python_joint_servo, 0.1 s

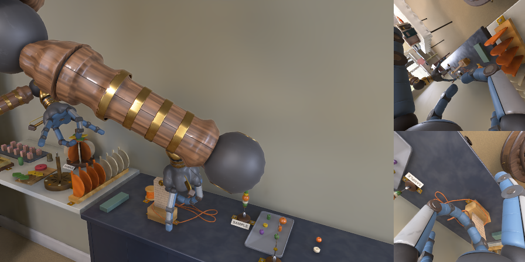R joints 71 66 -118 117 43 -69 -37, 578 -292 124, 26 3 -96, -10 99 0, 0, tips 0 -6 164, 115 0 177, 0 8 165, -115 0 177. L joints 87 35 -91 115 87 -91 -54, 509 171 266, -5 -78 -62, -16 62 -76, 18, tips 0 19 163, 146 0 157, 0 -19 163, -146 0 158. Torso joints 522. Base. Camera -229 -818 746, 80 49 -35, 53 -85 3
right.servo_j([1.244, 1.152, -2.051, 2.041, 0.757, -1.204, -0.654])
right.gripper.move(0.000)
right.move_thumb(0.000, -0.006, 0.164)
right.move_index(0.115, 0.000, 0.177)
right.move_middle(0.000, 0.008, 0.165)
right.move_ring(-0.115, 0.000, 0.177)
left.servo_j([1.519, 0.618, -1.588, 2.010, 1.520, -1.590, -0.936])
left.gripper.move(0.018)
left.move_thumb(0.000, 0.019, 0.163)
left.move_index(0.146, 0.000, 0.157)
left.move_middle(0.000, -0.019, 0.163)
left.move_ring(-0.146, 0.000, 0.158)
torso.move(0.522)
base.move(0.000, 0.000, 0.000)

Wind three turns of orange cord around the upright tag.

right.servo_j([1.226, 1.113, -2.084, 2.115, 0.688, -1.276, -0.562])
right.move_thumb(0.000, 0.013, 0.146)
right.move_index(0.116, 0.000, 0.177)
right.move_middle(0.000, -0.020, 0.139)
right.move_ring(-0.116, 0.000, 0.177)
left.servo_j([1.516, 0.619, -1.586, 2.007, 1.520, -1.590, -0.936])
left.move_ring(-0.147, 0.000, 0.157)
